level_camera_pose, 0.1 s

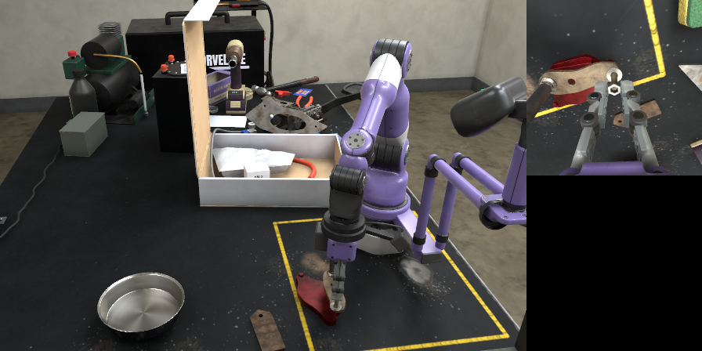R 125 571 653, 0 100 0, -18 0 -98, 13. Camera 658, 0 48 88, 100 0 0
R531643413500600500482500402013

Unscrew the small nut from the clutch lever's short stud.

R531643413500600500514500401028
